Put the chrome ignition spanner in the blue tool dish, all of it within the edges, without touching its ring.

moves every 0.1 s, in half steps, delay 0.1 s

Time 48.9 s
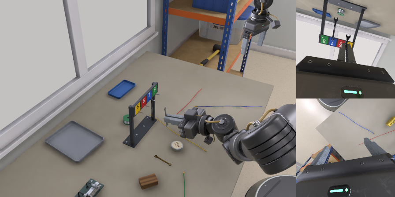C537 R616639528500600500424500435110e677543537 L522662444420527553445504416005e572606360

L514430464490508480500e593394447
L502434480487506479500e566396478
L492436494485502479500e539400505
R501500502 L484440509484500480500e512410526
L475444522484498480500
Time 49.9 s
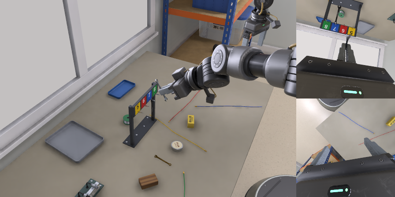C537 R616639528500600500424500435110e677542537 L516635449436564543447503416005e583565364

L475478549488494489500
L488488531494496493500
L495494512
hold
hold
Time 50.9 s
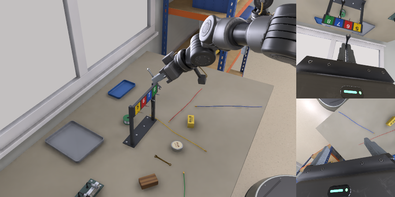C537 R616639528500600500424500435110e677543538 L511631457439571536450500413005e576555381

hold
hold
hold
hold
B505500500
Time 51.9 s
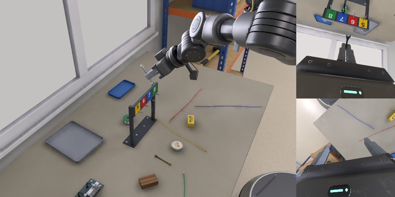C537 R609640536500600500424500435110e671546548 L505632465439571535450500413005e571555387

B501500500
B502500500
B503500500
L494506508 B504500500
B505500500
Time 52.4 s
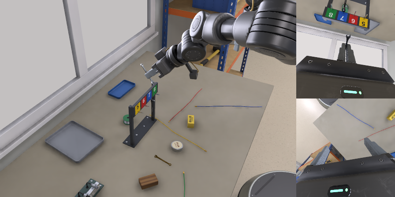C537 R609639536500600500424500435110e670546549 L505631465439571536450500413005e570555388

B506500500
B507500500
B507500500
B508500500
B509500500
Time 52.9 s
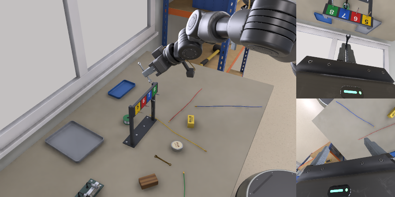C537 R607639538500600500424500435110e668546551 L503631467439571536450500413005e568555391

B509500500
B509500500
B510500500
B511500500
B511500500
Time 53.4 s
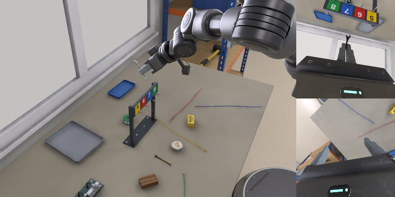C537 R604639542500600500424500435110e665546555 L500631471439571536450500413005e564555395

B511500500
B511500500
B510500500
B510500500
B511500500
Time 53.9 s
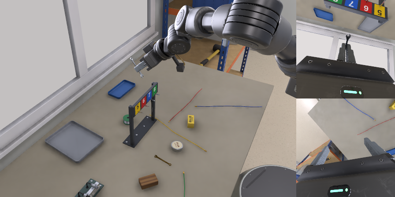C537 R600639547500600500424500435110e661546560 L496631476439571536450500413005e561555399

B511500500
B510500500
B509500500
B509500500
B509500500
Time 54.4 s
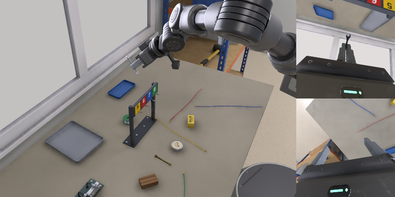C537 R596639551500600500424500435110e658546564 L492631480439571536450500413005e557555403

B508500500
B507500500
B506500500
B506500500
B505500500
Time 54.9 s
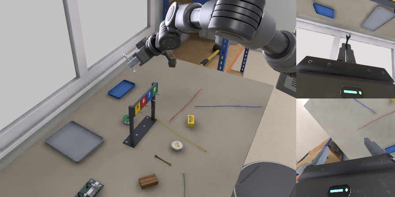C537 R594639554500600500424500435110e655546567 L490631483439571536450500413005e554555407

B504500500
hold
B502500500
hold
hold
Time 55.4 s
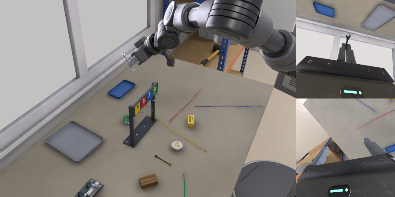C537 R593639555500600500424500435110e654546569 L489631484439571536450500413005e553555408

hold
hold
hold
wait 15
B500500491
B500500476
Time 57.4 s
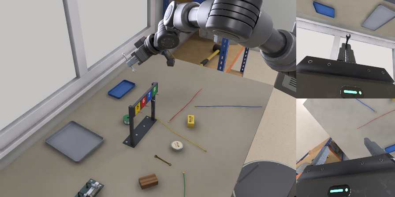C537 R593639555500600500424500435110e653546569 L488631485439571536450500413005e553555408

L501500504 B500500458
R504500505 L502498508 B500500445
L502498508 B500500438
R503500503 B500500437
B500500443
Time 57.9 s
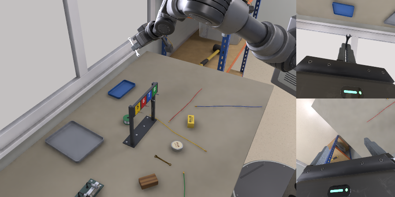C537 R608639570500600500413500450110e668546572 L492631520446571546435500424005e543555429

B500500456
B500500472
L499500496
R497500497 L498500494
hold
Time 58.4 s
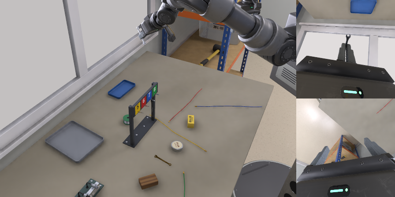C537 R619639578500600500408500461110e681546573 L498631541452571552427500432005e537554449

hold
hold
hold
hold
R499498498
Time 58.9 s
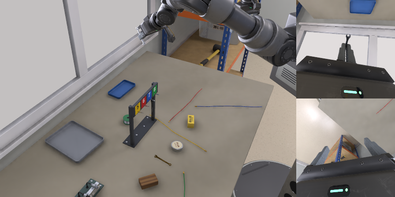C537 R618640577500600500408500461110e680546573 L498631540452571552427500432005e537555448

hold
hold
hold
L498518501504508499500
L494542502509516495500
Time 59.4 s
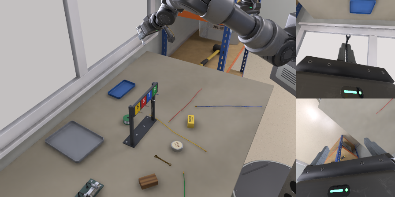C537 R618639577500600500408500460110e680546572 L498631540452571552427500432005e537555448

L487574506515526493500
L481594514517534493500e456630451
L480610525517536495500e458632473
L479612535513536496500
L479610542508538498500
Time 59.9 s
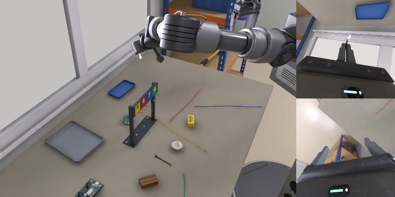C537 R618639577500600500408500460110e680546572 L494652544471566570413512453005e528580438

L472606540504540499500
L468592526496538499500e486700529
L472578519489536499500
L483554520482536501500
L486542515476536503500
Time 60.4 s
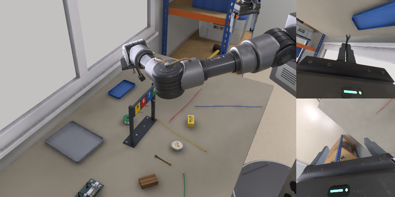C537 R618639577500600500408500460110e680546572 L487675551496567574402513483005e523621445

L486528508473534506500
L484522503471534507500
L482518497469532509500e487466604
L481516493469530514500e489452595
L476514490470526517500e494448583
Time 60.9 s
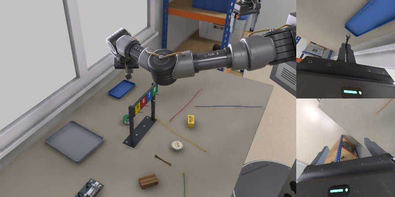C537 R618639577500600500408500461110e680546572 L483683553512584554401506513005e519624475

L476512490470526519500e500452584
L475512487468524520500e505452580
L476512484468524520500e508456577
L478510482466522521500e512462574
L482508480466522519500e517468578
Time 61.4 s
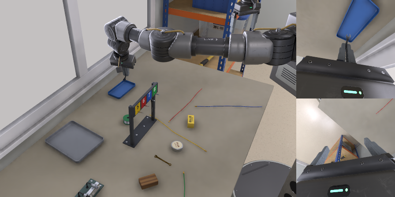C537 R618639577500600500408500461110e680546572 L479686551508594532405497532005e520615491

L485508477465520517500e524474579
L487512477463520515500e530480585
L489522476463520515500e534498584
L489532476463518515500e536516579
L492538480470514511500e530522558
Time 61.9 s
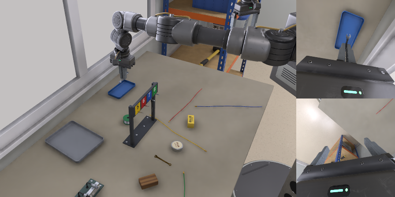C537 R618639577500600500408500460110e680546572 L475689546498600502413497549005e527609511

L495536485480510508500
L498522492
L499510496496502501500
hold
hold
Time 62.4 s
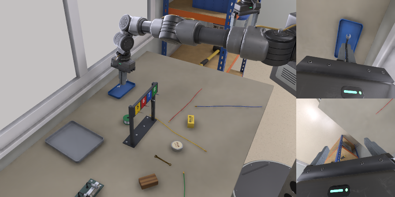C537 R618639577500600500408500460110e680546572 L474695544493599490416500555005e531614519

hold
L499514498
L497528497
L496534499
L496530501
